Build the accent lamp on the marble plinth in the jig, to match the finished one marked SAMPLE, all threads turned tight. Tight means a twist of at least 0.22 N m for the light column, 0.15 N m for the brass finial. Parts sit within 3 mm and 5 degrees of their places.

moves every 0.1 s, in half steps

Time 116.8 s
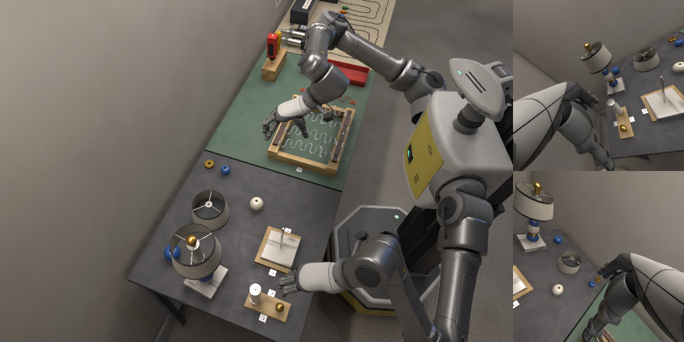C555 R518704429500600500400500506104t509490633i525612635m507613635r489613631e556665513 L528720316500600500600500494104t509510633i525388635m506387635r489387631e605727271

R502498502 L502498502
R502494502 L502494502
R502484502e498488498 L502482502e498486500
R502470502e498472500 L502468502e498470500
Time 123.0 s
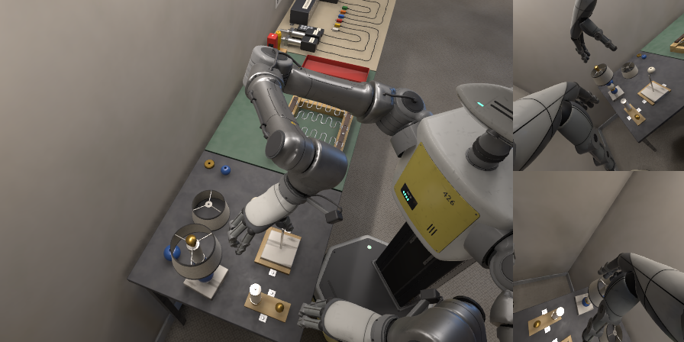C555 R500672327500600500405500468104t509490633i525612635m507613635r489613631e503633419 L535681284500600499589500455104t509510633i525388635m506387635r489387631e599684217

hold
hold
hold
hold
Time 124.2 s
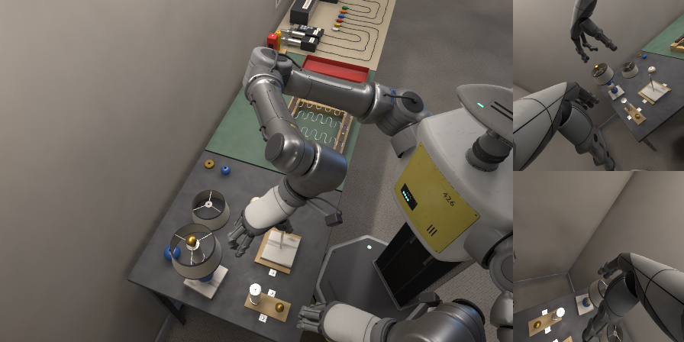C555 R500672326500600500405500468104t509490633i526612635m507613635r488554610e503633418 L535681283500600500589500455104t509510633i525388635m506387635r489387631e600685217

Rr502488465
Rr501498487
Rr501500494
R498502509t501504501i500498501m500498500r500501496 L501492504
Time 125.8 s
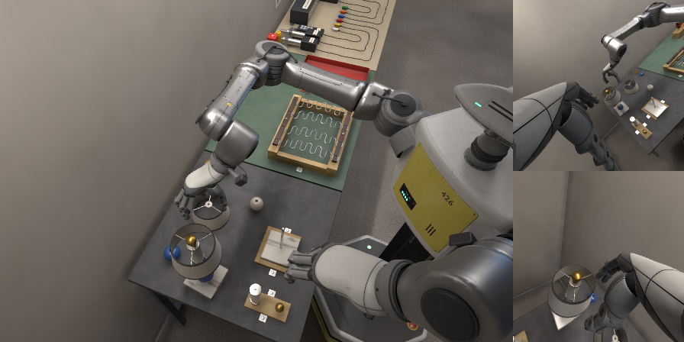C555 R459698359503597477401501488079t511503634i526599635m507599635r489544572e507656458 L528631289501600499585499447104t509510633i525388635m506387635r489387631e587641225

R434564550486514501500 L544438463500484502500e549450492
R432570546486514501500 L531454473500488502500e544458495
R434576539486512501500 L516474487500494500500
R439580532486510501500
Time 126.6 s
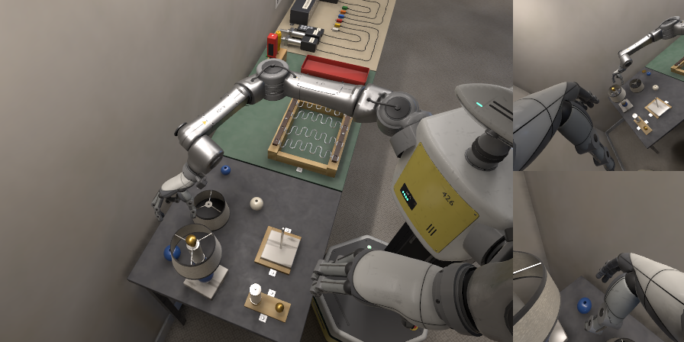C555 R433732371501591459400501500080t511503634i526599635m507599635r489544572e509678463 L535621283500600500589500454104t509510633i525388635m506387635r489387631e596633224

R464598491488496502500
R465600487488496502500
R467600486488496502500
R467596486488496502500
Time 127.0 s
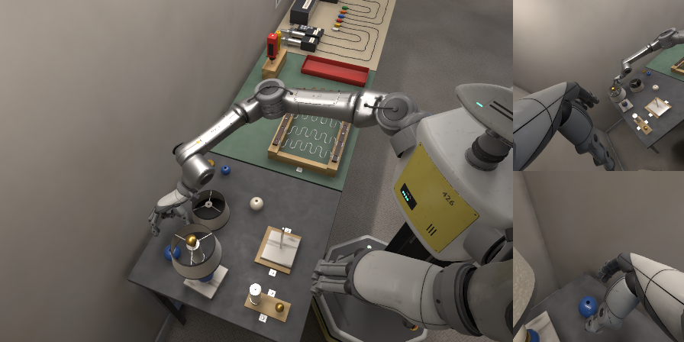C555 R425751369502588453400501497080t511503634i526599635m507599635r489544572e508693456 L535621283500600500589500454104t509510633i525388635m506387635r489387631e596633224

R471582489490496502500
R482562489492498502500
R493532493 L504498499
hold
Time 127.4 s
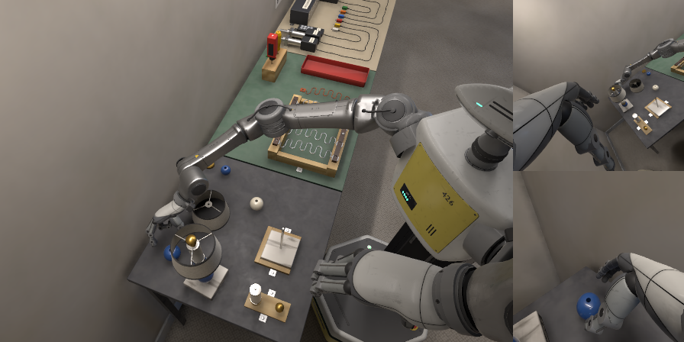C555 R420767367503585447400501494080t511503634i526599635m507599635r489544572e509705449 L534621283500600500589500454104t509510633i525388635m506387635r489387631e596633224

hold
hold
hold
R502498498
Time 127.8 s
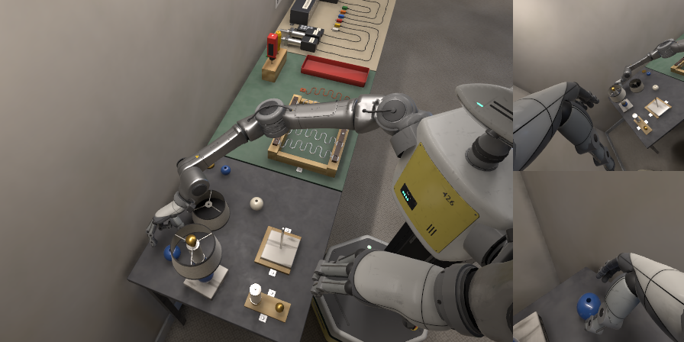C555 R420767367503585447400500495080t511503634i526599635m507599635r489544572e509705449 L535621283500600500589500454104t509510633i525388635m506387635r489387631e596633224

hold
hold
hold
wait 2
R506494499 L504498499
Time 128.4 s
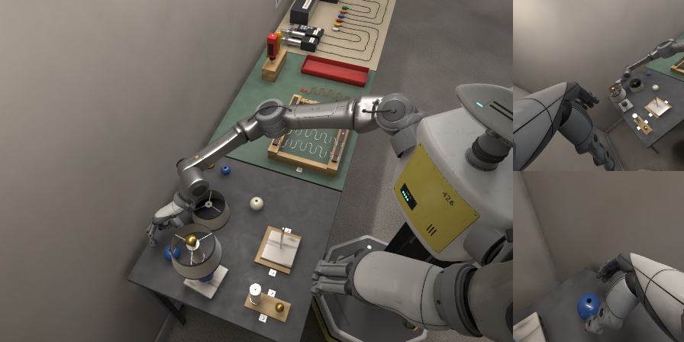C555 R420767366503585447400500495080t511503634i526599635m507599635r489544572e509705449 L535621283500600500589500454104t509510633i525388635m506387635r489387631e596633224

L506498497
hold
hold
L502500502
R502500500t500501500i500498500m500498500
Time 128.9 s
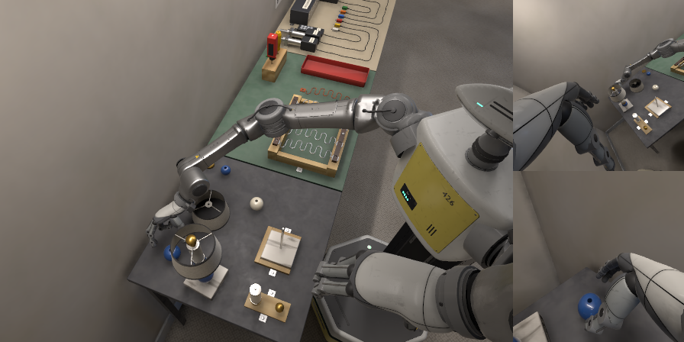C555 R420767366503585447400500495080t511503634i526599635m507599635r489544572e509704449 L535621283500600500589500454104t509510633i525388635m506387635r489387631e597633224

R503514495t501505500i500494500m500495500
R504530489t501508500i500491500m500492500
R504540487t502510500i500490500m500490500
R502542487t502510500i500489500m500489500
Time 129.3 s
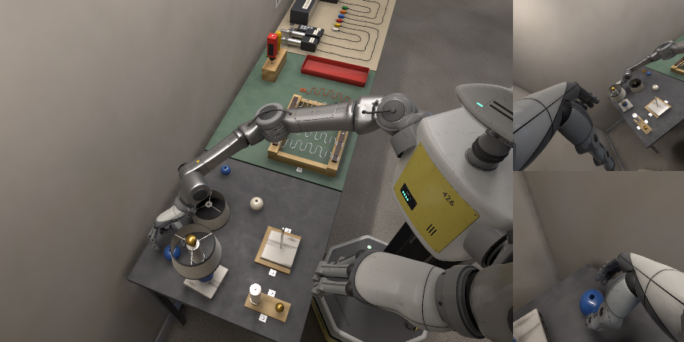C555 R420771365503585447400500495067t512509634i526592635m507593635r489544572e509708446 L535621283500600500589500454104t509510633i525388635m506387635r489387631e597633224

R502540487t502510500i500489500m500489500
R502532489498500500500t501509500i500495500m500495500
R503518495t500498500i500496500m500499500
Rt500507499m500496499r500500499
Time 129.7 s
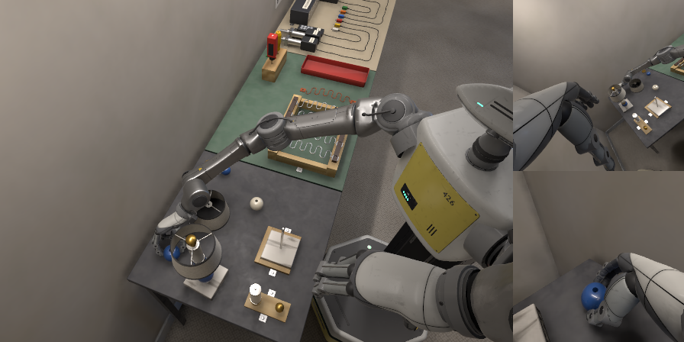C555 R420779363503584446400500494052t513515634i526583635m507584636r489544572e510713441 L535621283500600500589500454104t509510633i525388635m506387635r489387631e596633224

Rt501516498i499492499m500492498r500500497
Rt502523496i498489498m499489497
Rt502522496r500500497
Rt502523496i499488498m500489498r500500497
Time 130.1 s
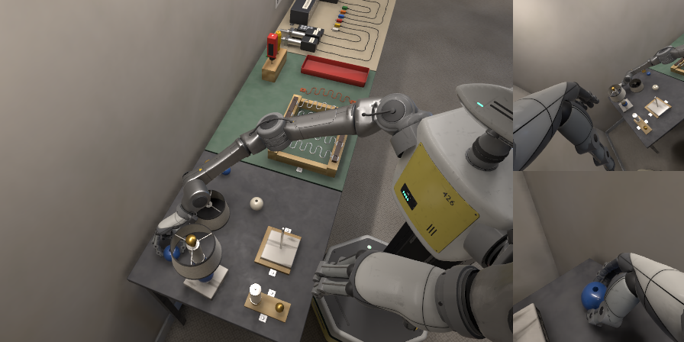C555 R420779362503584446400500495050t513516634i526582635m506583635r489544569e510713441 L535621283500600500589500454104t509510633i525388635m506387635r489387631e596633224

Rt502523496m500489498r500500497
Rt502523496r500500497
Rt502523496r500500497
Rt502523496r500501497
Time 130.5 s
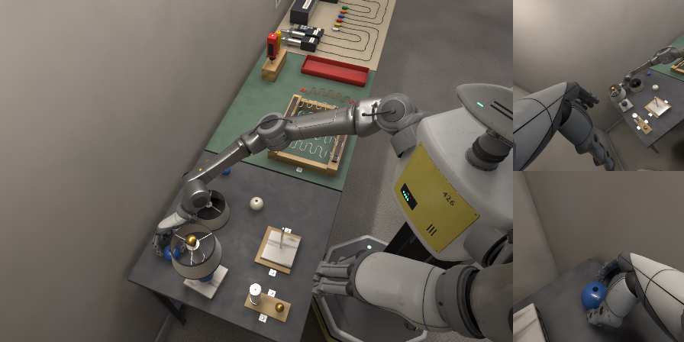C555 R420779363503584446400500495050t513516634i526582635m507583635r489544565e510713441 L535621283500600500589500454104t509510633i525388635m506387635r489387631e596633224

R506496499t502523496r500501497
R508474498t502523496
R516446499500498500500t502523496i498488498r500501498
R540430506500496500500t502523496
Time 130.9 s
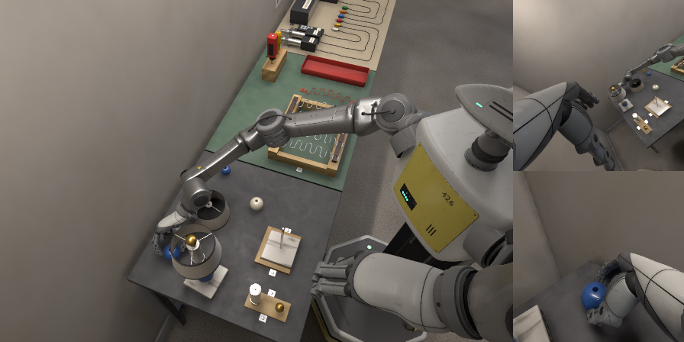C555 R421775362503584447400500494050t513516634i526582635m507583635r489545561e509709445 L534621283500600500589500454104t509510633i525388635m506387635r489387631e596633224

R571432511500494500500t502523496r500501499
R588438511500494500500t502523496r500501499
R596446512500494498500t502523496
R600452509t502523496
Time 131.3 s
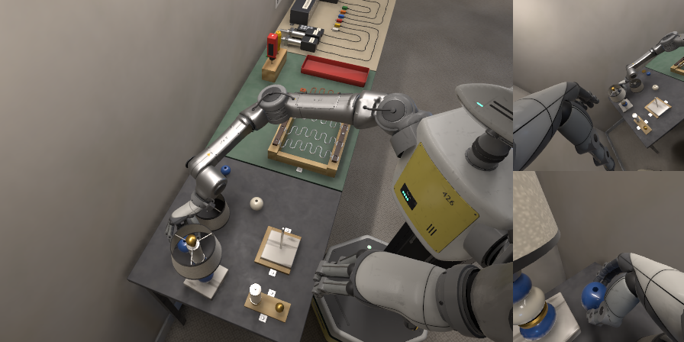C555 R437762365504585447400499491050t513516634i526582635m507583635r489546560e512698461 L535621283500600500589500454104t509510633i525388635m506387635r489387631e597633224

R599454507t502523496e528476558
R599452505t502523496e528482552
R600452503500500498500t502523496
R600452501500498500500t502523496
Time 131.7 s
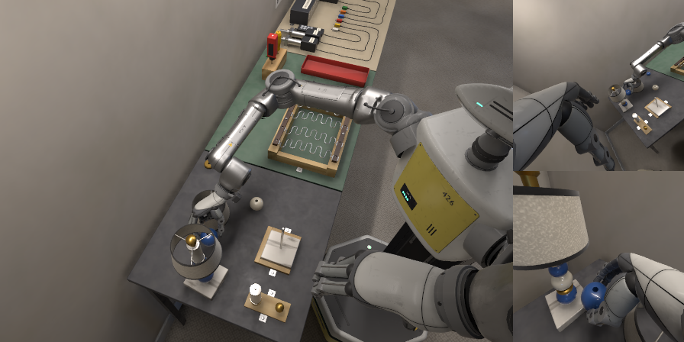C555 R458753367504584446400499491050t513516634i526582635m507583635r489546560e518693473 L535621283500600500589500454104t509510633i525388635m506387635r489387631e597633224

R600450499500494500500t502523496
R596450500502482498500t502523496
R593450498502472498500t502523496
R593448498500462498500t502523496
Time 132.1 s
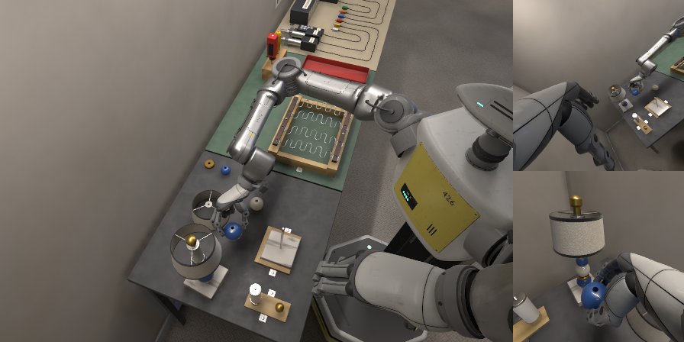C555 R478743367509585448402499481050t513516634i526582635m507583635r489546560e523686481 L535621283500600500589500454104t509510633i525388635m506387635r489387631e596633224

R593446496500454498500t502523496
R591446496500450498500t502523496
R589446495498450498500t502523496
R577454495498456498500t502523496
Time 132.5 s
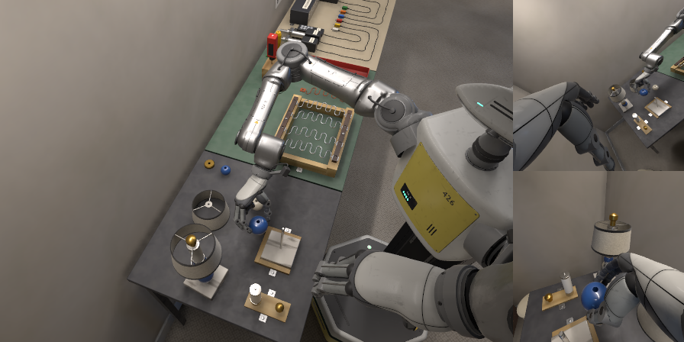C555 R497733367526585454414499449050t513516634i526582635m507582635r489546560e526676487 L535621283500600500589500454104t509510633i525388635m506387635r489387631e596633224

R558464497500466498500t502523496
R534480497500480498500t502523496
Rt502523496
R504496499t502523496
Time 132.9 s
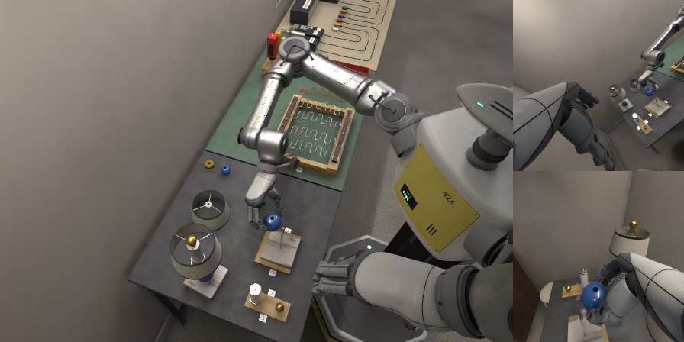C555 R505729367534585459423500436050t513516634i526582635m507582635r489546560e527674488 L535621283500600500589500454104t509510633i525388635m506387635r489387631e596633224

Rt502523496
Rt502523496
Rt502523496
Rt502523496
Rt502523496
Rt502523496
Rt502523496
Rt502523496
Rt502523496
R502500500t502523496
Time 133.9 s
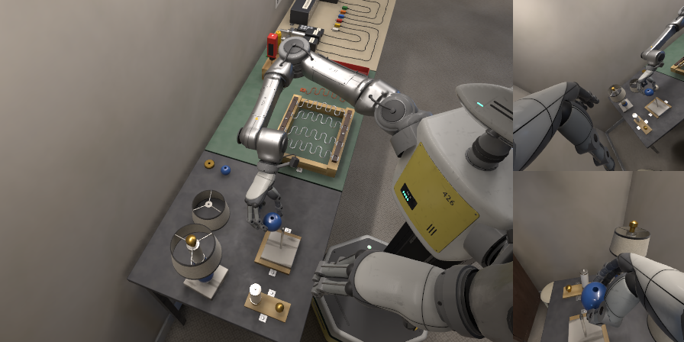C555 R505728367534584459423500436050t513516634i526582635m507582635r489546560e527674488 L535621283500600500589500454104t509510633i525388635m506387635r489387631e596633224

Rt502523496
Rt502523496
Rt502523496
Rt502523496
Rt502523496i498488498
R514498499t502523496
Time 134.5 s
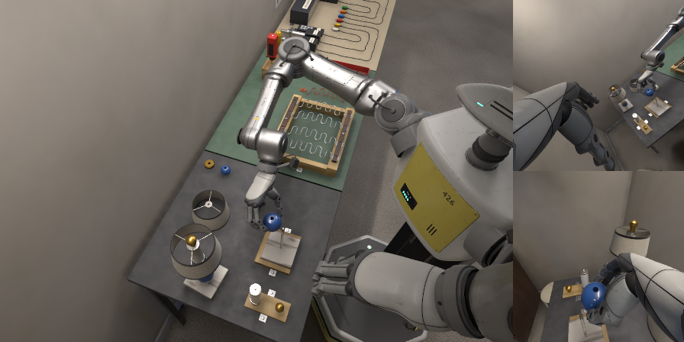C555 R505729367534584459423500436050t513516634i526582635m507582635r489546560e527674488 L535621283500600500589500454104t509510633i525388635m506387635r489387631e596633224

R533502500t502523496
R544504497500500502500t502523496
R542506498t502523496
R530508498t502523496
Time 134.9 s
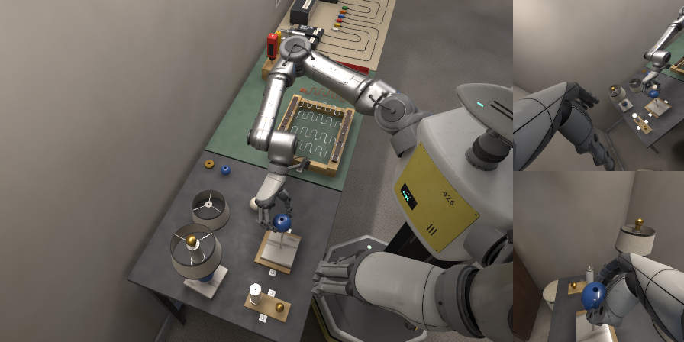C555 R513730367533585459423499436050t513516634i525582635m506582635r489546560e528674489 L535621283500600500589500454104t509510633i525388635m506387635r489387631e596633224

R514512499t502523496
R506516499t502523496
R502522500t502523496
R502532500t502523496
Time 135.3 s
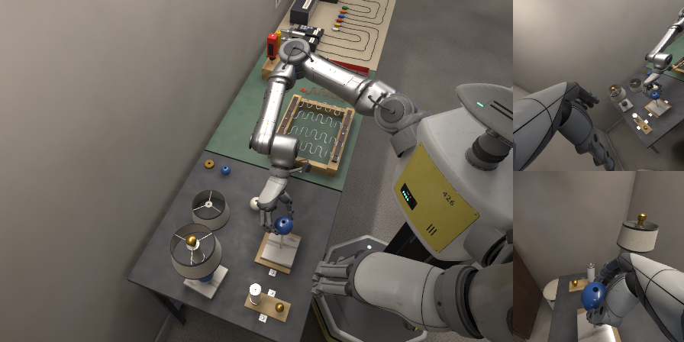C555 R514735366533585459423499436050t513516634i525582635m506582635r489546560e528676488 L535621283500600500589500454104t509510633i525388635m506387635r489387631e596633224

R504544501t502523496
R504558501t502523496e494528491
R502574500t502523496e494540489
R500584500t502523496
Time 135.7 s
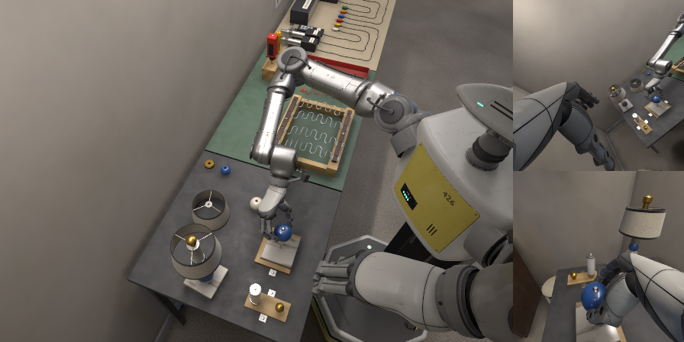C555 R514749366534585459423499436050t513516634i525582635m506582635r489546560e527682487 L535621283500600500589500454104t509510633i525388635m506387635r489387631e596633224

R502590502t502523496
R502584502t502523496m501490497
R502578502t501523496
R502564502t501523496
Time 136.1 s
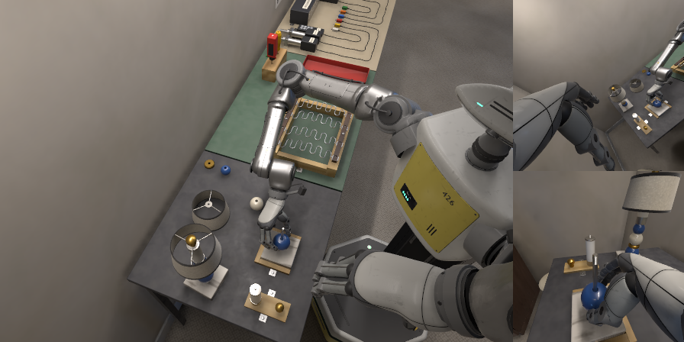C555 R514765367534585459423500436050t513516634i525582635m507583635r489546560e528694485 L535621283500600500589500454104t509510633i525388635m506387635r489387631e596633224

R502544500t501523496
R502524500t501523496
Rt502523496
Rt502523496
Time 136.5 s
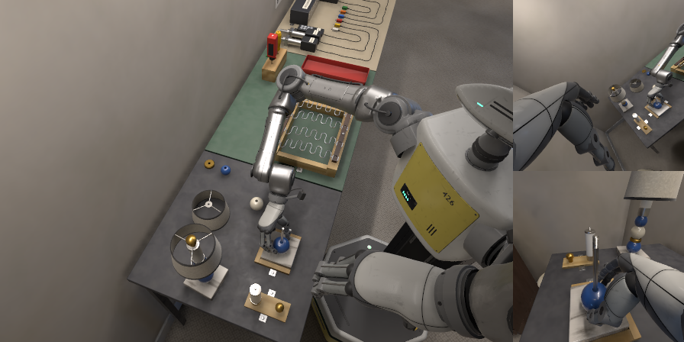C555 R514772367534585459423499436050t513516634i526582635m507583635r489546560e528698483 L535621283500600500589500454104t509510633i525388635m506387635r489387631e596633224

Rt502523496
R502498500t502523496
R502500500t501512499i499494499m500495499
R502500500500502500500t500501500i500500501m500499500
Rt500499500i500501500m500501500
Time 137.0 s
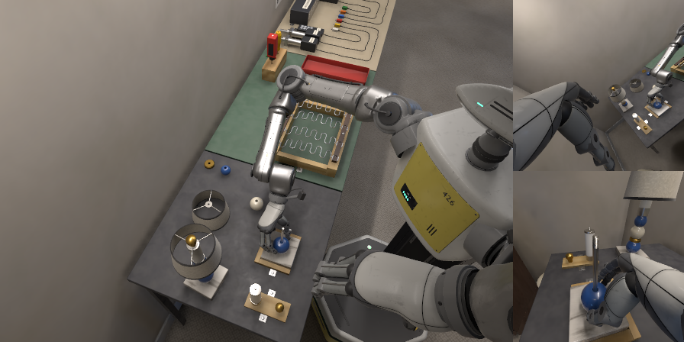C555 R514772367533585458422500437052t513515634i526583636m507583635r489546560e528698484 L535621283500600500589500454104t509510633i525388635m506387635r489387631e596633224

hold
R502498500500502500500t500499500i500501500m500501500
Ri500501500m500501500
Rt499496500i500505500m500505500r500500501
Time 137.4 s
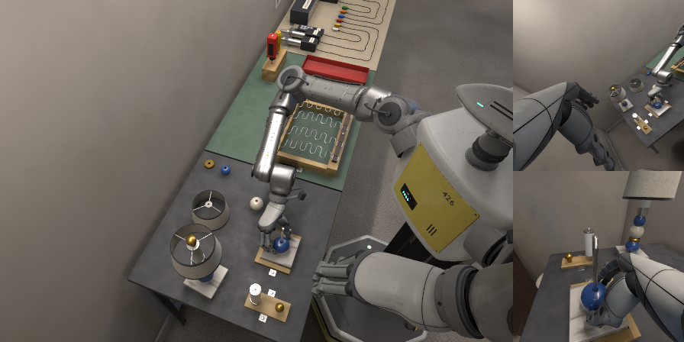C555 R514772367533585458422500438055t512513634i526584636m507585635r489546560e529699484 L535621283500600500589500454104t509510633i525388635m506387635r489387631e596633224

R504498499500502502500t499492500i500509500m500508500r500498505
R501484504t499491500i500511500m500511500r500497507
R496460509500498500500t499493500i500509500m500509500r500497507
R490440512500496500500t500497500r500499506
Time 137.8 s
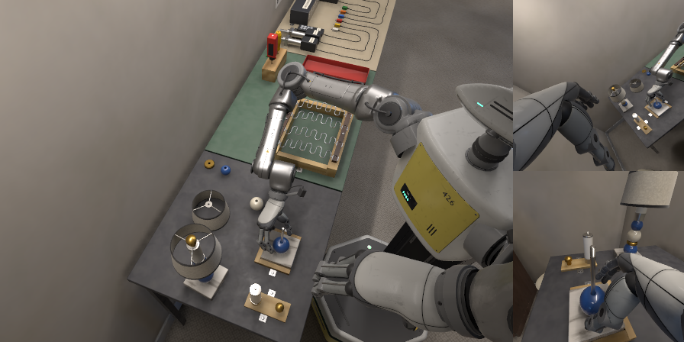C555 R513766368533585458422499437077t511504634i526597636m507597635r489543568e529696485 L535621283500600500589500454104t509510633i525388635m506387635r489387631e596633224

R492438512
R496454509500498500500m499501500
R499478504r500500501
hold
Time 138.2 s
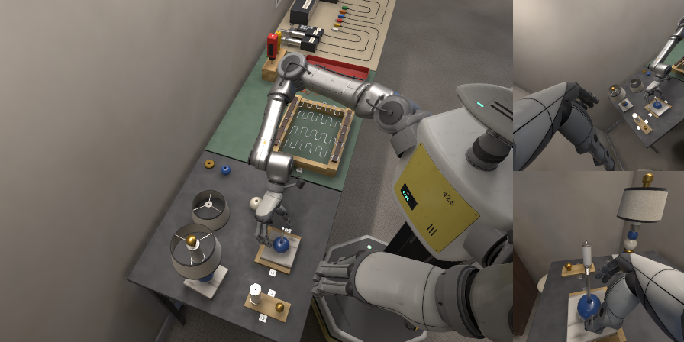C555 R512759369533585459423499437078t511503634i526598636m507598635r489543571e528688487 L535621283500600500589500454104t509510633i525388635m506387635r489387631e596633224

hold
hold
Ri499501500m500499500
Rt499497500i497505500m499486497
Rt499492500i494510500m499462480
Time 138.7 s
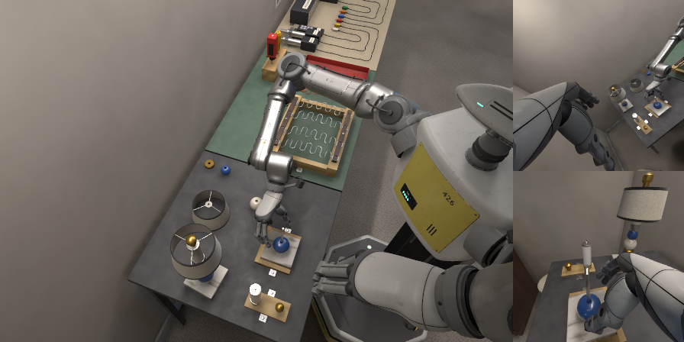C555 R512759369533585459423499437078t511503634i525599636m506594635r489543571e528688487 L535621283500600500589500454104t509510633i525388635m506387635r489387631e596633224

Rt498489499i493510499m500456460
Rt499490499i494508498m501468452
hold
hold
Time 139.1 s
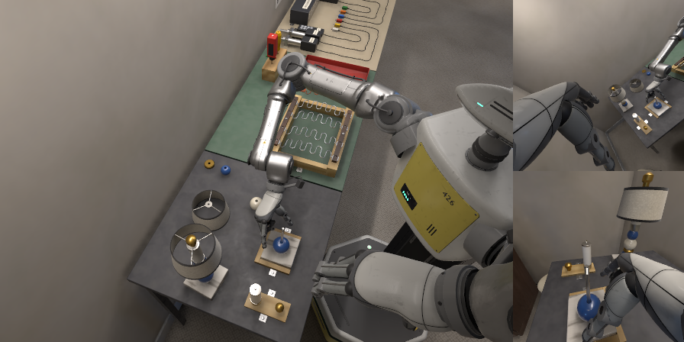C555 R512759369533585459423499437073t509490633i517611634m507547583r489543571e528688487 L535621283500600500589500454104t509510633i525388635m506387635r489387631e596633224

Rm500499496
hold
Rm500500499
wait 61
R487494525502514500500t500503501i499497501 L495470507500516500500
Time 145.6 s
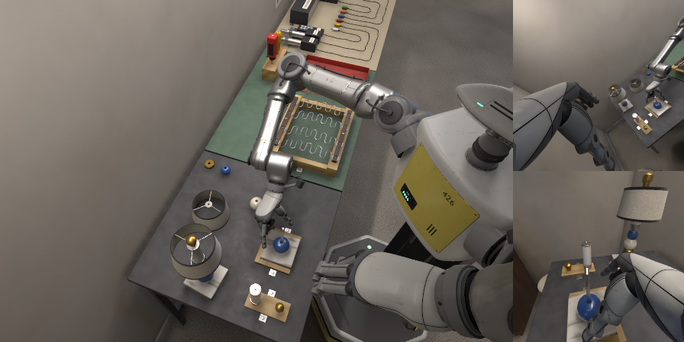C555 R512759369533585459423499437073t509490633i517612634m507547580r489543571e528688487 L535621283500600500589500454104t509510633i525388635m506387635r489387631e596633224

R467492551502530502500t501506501i500491502 L486440513500536500500e463466532
R455488572502542502500t502509500i500488501 L480418520500552500500e454446548
R449488583502550502500t502510500i500488500 L476406525500558500500e461432559
R444486586505554503500t502510500i500489500 L476402525500554500500e465416572
